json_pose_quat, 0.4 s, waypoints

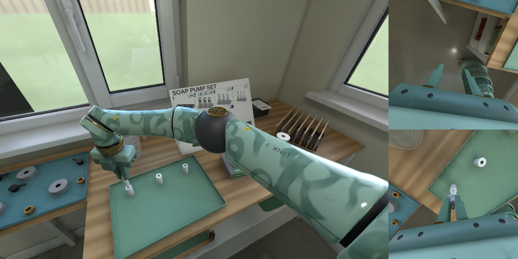R 565 43 112, 0 0 -100, -52 -85 0, 12. L 401 403 226, 0 1 -100, -1 -100 -1, 46. Base. Head -24 37. Camera 168 -35 551, 73 -33 -60, -41 -91 0
{"right": {"position": [0.565, 0.043, 0.112], "rotation": [0.002, -0.963, 0.271, 0.000], "gripper": 0.012}, "left": {"position": [0.401, 0.403, 0.226], "rotation": [0.003, -1.000, 0.003, -0.002], "gripper": 0.046}, "base": [0.000, 0.000, 0.000], "head": [-0.421, 0.648]}

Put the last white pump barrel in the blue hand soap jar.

{"right": {"position": [0.563, 0.035, 0.169], "rotation": [0.002, -0.963, 0.271, -0.001], "gripper": 0.000}, "left": {"position": [0.401, 0.403, 0.227]}, "base": [0.000, 0.000, -0.001], "head": [-0.420, 0.648]}
